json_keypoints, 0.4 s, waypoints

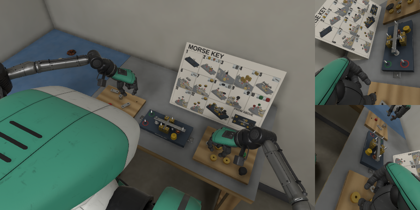R 431 -240 77, 0 0 -100, 23 97 0, 10, tips 16 29 124, 15 65 125, 6 43 74, -10 40 66, -21 39 59. L 507 188 123, 4 0 -100, -58 81 -2, 10, tips 15 -29 125, 15 -64 125, 6 -44 74, -10 -40 66, -21 -39 60. Base. Camera -45 -220 849, 58 28 -77, 44 -90 1
{"right": {"points": [430.4, -239.6, 197.1, 427.1, -254.7, 77.1, 434.1, -225.0, 77.0], "thumb": [15.6, 28.8, 123.8], "index": [15.5, 65.4, 125.3], "middle": [6.1, 43.2, 74.1], "ring": [-10.1, 40.3, 65.9], "little": [-21.5, 39.3, 59.2]}, "left": {"points": [503.0, 188.4, 242.4, 498.7, 200.3, 122.2, 515.8, 176.2, 122.8], "thumb": [14.8, -29.4, 124.5], "index": [15.1, -64.4, 125.5], "middle": [6.3, -43.6, 74.3], "ring": [-10.0, -40.0, 65.9], "little": [-21.3, -39.3, 60.0]}, "base": [0.0, 0.0, 0.000]}

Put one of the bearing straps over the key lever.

{"right": {"points": [430.5, -239.5, 197.0, 427.1, -254.6, 77.1, 434.2, -224.9, 77.0], "thumb": [15.4, 28.6, 123.9], "index": [15.4, 65.0, 124.9], "middle": [6.0, 43.3, 74.3], "ring": [-10.2, 40.3, 65.1], "little": [-21.2, 39.1, 58.7]}, "left": {"points": [508.2, 215.0, 232.9, 499.3, 223.9, 112.7, 521.4, 205.5, 113.1], "thumb": [15.0, -29.5, 124.5], "index": [15.0, -64.0, 125.4], "middle": [6.2, -43.7, 74.5], "ring": [-10.0, -40.0, 65.7], "little": [-21.1, -38.9, 59.5]}, "base": [0.1, 0.2, 0.000]}
